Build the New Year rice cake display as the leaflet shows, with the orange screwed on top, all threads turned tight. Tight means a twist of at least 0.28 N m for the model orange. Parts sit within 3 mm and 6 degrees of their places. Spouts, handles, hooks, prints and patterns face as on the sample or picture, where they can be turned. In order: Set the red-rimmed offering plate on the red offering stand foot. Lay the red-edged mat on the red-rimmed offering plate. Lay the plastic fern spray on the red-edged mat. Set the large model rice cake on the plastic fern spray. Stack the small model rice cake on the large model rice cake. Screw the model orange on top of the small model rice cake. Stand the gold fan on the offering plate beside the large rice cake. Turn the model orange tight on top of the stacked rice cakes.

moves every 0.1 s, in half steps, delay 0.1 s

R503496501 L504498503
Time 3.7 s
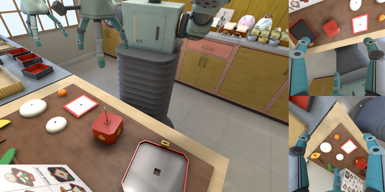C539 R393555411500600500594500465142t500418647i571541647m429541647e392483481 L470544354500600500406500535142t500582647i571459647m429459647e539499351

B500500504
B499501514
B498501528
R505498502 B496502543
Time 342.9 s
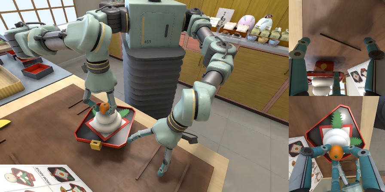C539 R469590339500600499596500529033t500475645i516516644m475507645e407545367 L511615316462592504535519408142t500582647i571459647m431459647e570552373

R504512505502478499500t499533480i475463472m549492467
R504512505502474499500t499533481m549493467 Lm488498495
R504512505502474499500t499533481i476462472 L495498503m487498494
R504512505503476501500t498533481m549495468
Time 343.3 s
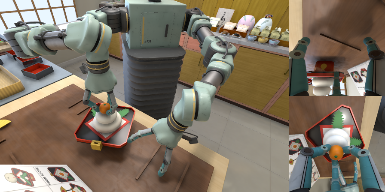C539 R469590339500600499593500536033t500475645i515516644m475507644e406544367 L511615316462592504535519408142t500582647i571459647m432459648e570552373

R504512505501480502500t498533480i476461471 Lm486497494
Rt498533480i476460471m550496468 Lm485497494
Rt498533481i477459471m550497469 Lm485497493
Rt498533481m550498469 Lm484497493
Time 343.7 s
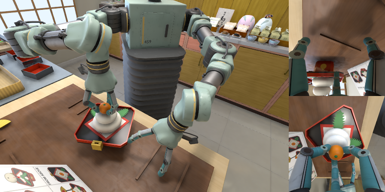C539 R469590339500600499591501541033t500474645i515516644m475506644e407544367 L511615316462592504535519408142t500582647i571459647m432460648e570552373

Rt498534480m550499468 Lm484496492
Rt500533481i467474471m542485471
R505512506502488499500 Lm483496492
R505512506502486499500 L492498506
R506512504500484500500 L491496509m483495492
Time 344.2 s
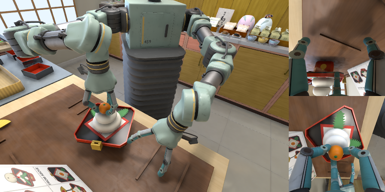C539 R469590339500600499590501543033t500474645i513517643m473503644e406544367 L511615316462593504535519408142t500582647i571459647m430461647e570552373

R506512504500482500500 L489496510
R505512502500484500500 Lm485492492
R505512502502488499500
L490496507500500500500m486491491
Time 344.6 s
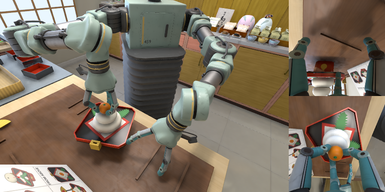C539 R469590339499600499587501549034t500475645i510518643m472501644e406544367 L511615316463593504536518409142t500582647i571459647m427464647e570552373

Lm486490491
hold
Lm486489491
Lm486488491
Lm487487491
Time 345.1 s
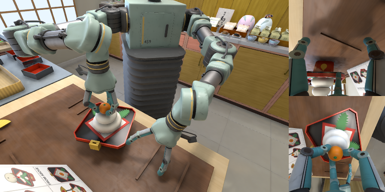C539 R469590339500600499587501550034t500475645i509519643m471501643e406544367 L510615316463593504537518409142t500582647i571459647m427465647e570552373

R507510501t500526487i476480481m537488479 L494496507
R507506501t500509497i492491496m514496496 L497496503m487486491
R507504501t500499500i501500500m500500501 L500496500m488485491
R505500502t500498500i502501500m499501500 L504496498
R504496500t500498500i503501500m499503500 L504496500m490486492
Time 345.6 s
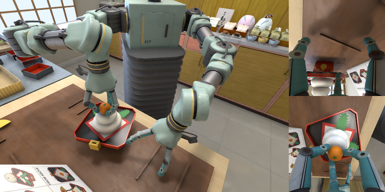C539 R469590339500600499586501550038t500472646i510520643m470500644e406544367 L511615316463593504537519409142t500582647i571459647m425461645e570552373

Rt500498499i504502500m497503500 L508496507m492487493
R503492503t500495500i513504502m498509502 L510494513m495490495
Rt500494500i515499503m500511502 L508494518m498494497
Rt500494501i513497503m501510502 L507496515m506505504
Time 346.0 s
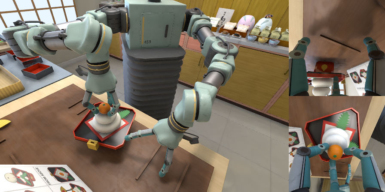C539 R470590339500600500586500551047t500467646i518522644m468506645e407543367 L512615316463593504536519409142t500582647i571459647m419448639e571552373

R501494502t500499501i508496502m501508501 L503498512m509510507
R501494497500496500500i505497501m501505501 Lm509510506
R500492496500478500500
R500492496500452500500t500501500m500502500 L502496504
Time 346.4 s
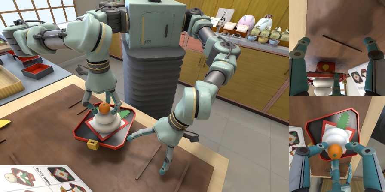C539 R470589339500600500585500552053t500465647i529518646m470516646e407543367 L512615317463593504536519409142t500582647i571459647m427457646e574552373

R500492500500416500500
R501494502498390501500m500501500
R501496502498390501500
R501498502500406500500
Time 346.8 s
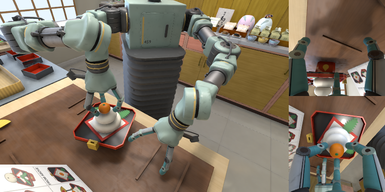C539 R469589338500600500554500584053t500465647i529517646m470517646e406540367 L512615317463593504536519409142t500582647i571459647m429458646e574552373

R501498502500440500500
hold
hold
hold
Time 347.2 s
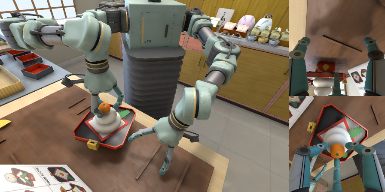C539 R469589338500600500523500597053t500465647i529517646m470517647e406538368 L512615317463593504536519409142t500582647i571459647m429458646e574552373

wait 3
R500496504t500505500i496498500m504498500
R497496503
Rt500505500i496498500m504498500
Rt500505500i496497500m504498500
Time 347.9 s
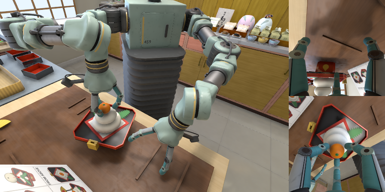C539 R469589338500600500523500597046t500470646i526515646m473516647e406538368 L512615317463593504536519409142t500582647i571459647m429458646e574552373

Rt500505500i496497500m504498500
Rt500505500i496498500m504497500
Rt500499500i500501500m504497500
R502498504t500501500i499499500m501500500
Rt500511496i486491494m513493494
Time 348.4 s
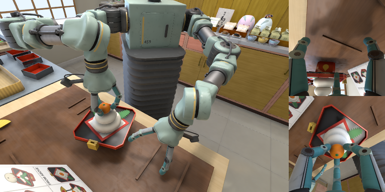C539 R469589338500600500523500597039t500473647i524514647m477513647e406538368 L512615317463593504536519409142t500582647i571459647m429458646e574552373

Rt500521491i476486487m522487488
Rt500519492i478487488m520488489
Rt500520491i476486487m523487488
hold
Ri477485487
L499498503
R502498504 L495498498500498500500
R502500504 L489498496500496500500
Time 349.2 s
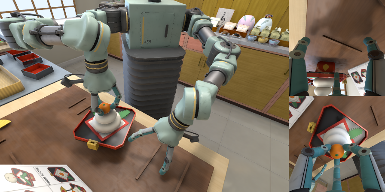C539 R469589338500600500523500597034t500475646i522513646m479512646e406538368 L512615317463593504536519409142t500582647i571459647m429458646e574552373

R502502504500496500500 L489496494
R502506504501490502500 L489496496
R502508504501482502500t500523489i474483484m525485485 L489496501
R502510504501476502500t500525487i471482481m529484482
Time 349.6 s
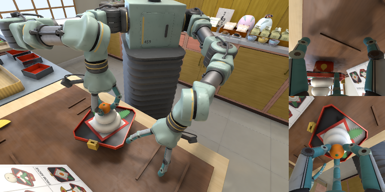C539 R469589338500600500521500598034t500475646i522513646m478512646e405538368 L510615316463593504537519409142t500582647i571459647m429458646e570552373

R502510504500470500500t500527486i469480479m532483480 L495498504
R503510503500466500500i470479479 L497498503m499500500
R503510503500462500500m533485479 L495498504
R503508503501462502500i472477480m534486479 L495498504
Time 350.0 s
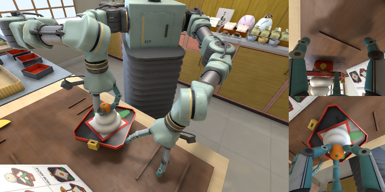C539 R469589338500600499508501600034t500476646i520515645m477510645e405537368 L509615316463593504537519409142t500582647i571459647m431460647e569552373

R503508503501462502500i474476480m536488479 Lm496499499
R503508503503464501500 Lm494498498
R504508505503468501500i477474481m538491479 Lm492497497
R504508505503474501500i478472482m539492479
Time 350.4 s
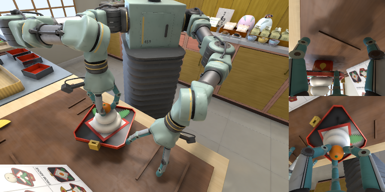C539 R468589338500600499490501599034t500476646i516516644m474507645e405537368 L509615316462593504537519409142t500582647i571459647m434461649e569552373

R505508506501482502500i480471482m541494479 Lm490496496
Ri480470482 Lm489496495
Ri480469481m541495479 Lm487496495
Ri481468481m542496479 Lm486497494
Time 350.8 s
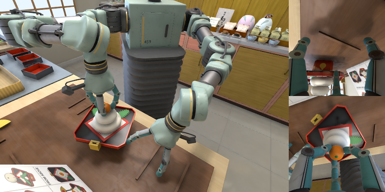C539 R468589338500600499481501598034t500476646i515517644m473506645e405536368 L509615315462592504537519409142t500582647i571459647m435460649e569552373

L494498505m485497494
Rt499526486i481467480m542497478 Lm484497493
Rt499526486i481466480m543498478 L494498505m483496493
R507508506501488502500 Lm482496492
R507508506501482502500t499526486i482465479m543499478 Lm481496492
R507510506500476500500t499526486i482464479m543500478
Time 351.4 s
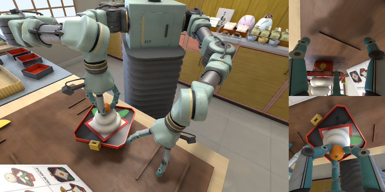C539 R468589338500600499481501598034t500476645i516517645m474507645e405536368 L509615316462593504537519409142t500582647i571459647m434460648e569552373

R506510504500474500500t499527487i482463479m543501479 Lm480496491
R503508503500476500500t499527486i480462478m540503480
Rt499527486i480461478m539504481 Lm482495491
Rt498527486m539505481
